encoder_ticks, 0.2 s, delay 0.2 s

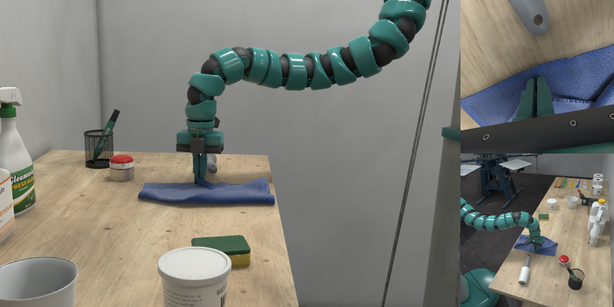R joints -7 11 28 14 45 -34 -59, 595 -449 22, 0 0 -100, -62 79 0, 3. Torso joints 871. Camera 1383 473 395, -67 -70 -24, -72 69 2
1971,2175,2366,2211,2558,1662,1381,3,871

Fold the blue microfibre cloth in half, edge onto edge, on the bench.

1974,2186,2364,2206,2538,1661,1326,5,872
